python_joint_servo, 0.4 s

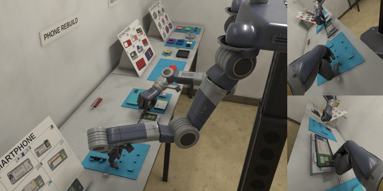R joints 4 3 3 81 61 -69 -85, 452 -71 36, 19 36 -91, 43 80 41, 0, tips 21 44 80, 18 47 124, 6 43 74, -10 41 66, -22 39 60. L joints 29 33 1 56 35 -107 -114, 456 308 39, 0 -4 -100, -1 100 -4, 8, tips 17 -30 107, 18 -63 108, 6 -43 74, -10 -40 66, -21 -39 59. Torso joints 690. Base. Camera 120 1131 849, 24 -84 -49, -96 -28 2
right.servo_j([0.074, 0.059, 0.048, 1.407, 1.072, -1.200, -1.486])
right.gripper.move(0.000)
right.move_thumb(0.021, 0.044, 0.080)
right.move_index(0.018, 0.047, 0.124)
right.move_middle(0.006, 0.043, 0.074)
right.move_ring(-0.010, 0.041, 0.066)
right.move_little(-0.022, 0.039, 0.060)
left.servo_j([0.502, 0.576, 0.021, 0.978, 0.603, -1.875, -1.992])
left.gripper.move(0.008)
left.move_thumb(0.017, -0.030, 0.107)
left.move_index(0.018, -0.063, 0.108)
left.move_middle(0.006, -0.043, 0.074)
left.move_ring(-0.010, -0.040, 0.066)
left.move_little(-0.021, -0.039, 0.059)
torso.move(0.690)
base.move(0.000, 0.000, 0.000)

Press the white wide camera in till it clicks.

right.servo_j([0.074, 0.068, 0.048, 1.355, 1.081, -1.181, -1.522])
right.move_thumb(0.021, 0.044, 0.081)
right.move_index(0.016, 0.049, 0.125)
right.move_ring(-0.010, 0.040, 0.067)
right.move_little(-0.022, 0.039, 0.059)
left.servo_j([0.499, 0.580, 0.020, 0.972, 0.602, -1.871, -1.990])
left.move_index(0.018, -0.063, 0.107)
left.move_middle(0.007, -0.043, 0.074)
left.move_little(-0.021, -0.040, 0.059)
